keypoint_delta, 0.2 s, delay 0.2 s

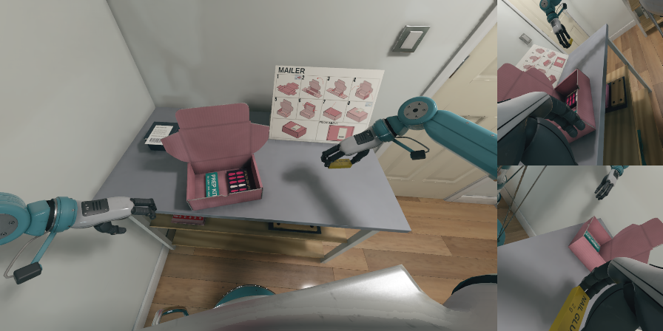R 298 454 375, -1 98 17, -100 0 -6, 70, tips 16 5 124, 21 90 125, 4 90 125. L -287 451 173, 3 99 12, -85 9 -52, 60, tips 15 -9 124, 21 -84 125, 4 -84 125. Base. Camera 580, 0 78 62, 100 0 0

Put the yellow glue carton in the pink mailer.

R429502496494500480526500518t500510500i500494500m500497499 L500500500496500497504500502t500500500i500500500m500500500 B500500500
